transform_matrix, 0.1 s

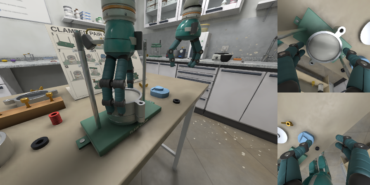R 435 -419 127, 1 0 -100, -51 -86 0, 62, tips 0 -40 145, 12 39 146, -12 40 147. L 383 -129 75, 0 0 -100, 76 -65 0, 104, tips 0 61 145, 12 -60 147, -12 -60 147. Base. Head -32 24. Camera 184 -48 175, 78 -48 -41, -52 -85 0
right matrix: 0.859 -0.513 0.006 0.435 -0.513 -0.859 0.002 -0.419 0.004 -0.005 -1.000 0.127; gripper: 0.062; thumb: 0.000 -0.040 0.145; index: 0.012 0.039 0.146; middle: -0.012 0.040 0.147
left matrix: 0.650 0.760 0.004 0.383 0.760 -0.650 0.002 -0.129 0.004 0.001 -1.000 0.075; gripper: 0.104; thumb: 0.000 0.061 0.145; index: 0.012 -0.060 0.147; middle: -0.012 -0.060 0.147
base: 0.000 0.000 0.000
head: -0.552 0.422

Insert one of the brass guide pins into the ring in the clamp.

right gripper: 0.063; index: 0.012 0.040 0.146
left matrix: 0.650 0.760 0.004 0.383 0.760 -0.650 0.003 -0.129 0.005 0.001 -1.000 0.093; gripper: 0.105; middle: -0.012 -0.059 0.147
